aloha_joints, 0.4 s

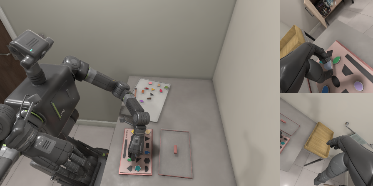R joints 126 74 -66 116 -81 110 -137, 313 -341 498, 0 0 -100, 100 0 0, 96, tips 15 -12 123, 21 106 124, 4 106 125, -13 107 122, -28 104 102. L joints 52 12 -60 83 73 -73 -42, 426 -66 64, 0 0 -100, 11 99 0, 23, tips 15 -27 124, 23 -64 126, 6 -65 125, -10 -42 56, -22 -41 51. Torso joints 345. Base. Camera 590 -538 1019, -17 70 -70, 98 19 -4
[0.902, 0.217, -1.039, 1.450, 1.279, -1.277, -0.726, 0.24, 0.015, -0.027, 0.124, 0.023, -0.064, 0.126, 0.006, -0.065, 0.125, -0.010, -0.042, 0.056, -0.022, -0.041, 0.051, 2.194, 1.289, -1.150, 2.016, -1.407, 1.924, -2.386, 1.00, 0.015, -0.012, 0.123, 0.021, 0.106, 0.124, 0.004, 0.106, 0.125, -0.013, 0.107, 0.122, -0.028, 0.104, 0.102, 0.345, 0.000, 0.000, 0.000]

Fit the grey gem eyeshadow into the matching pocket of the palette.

[0.972, 0.040, -1.082, 1.201, 1.394, -1.368, -1.060, 0.08, 0.016, -0.036, 0.122, 0.023, -0.059, 0.125, 0.006, -0.060, 0.124, -0.011, -0.042, 0.056, -0.021, -0.041, 0.051, 2.194, 1.288, -1.150, 2.016, -1.406, 1.924, -2.385, 1.00, 0.015, -0.012, 0.123, 0.021, 0.106, 0.124, 0.004, 0.106, 0.125, -0.013, 0.107, 0.122, -0.028, 0.104, 0.102, 0.345, 0.000, 0.000, 0.000]
